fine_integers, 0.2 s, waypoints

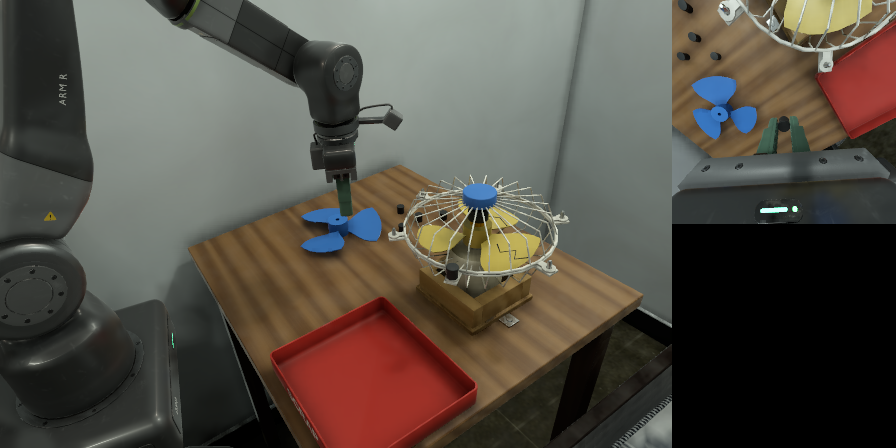R 501 107 173, 0 -1 -100, -32 -95 1, 16. Camera 308 -524 571, 22 81 -55, 94 -33 -11
50080,10655,17260,30920,-5024,32,1643

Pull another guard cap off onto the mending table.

47226,15429,14725,30982,-5028,-11,1384
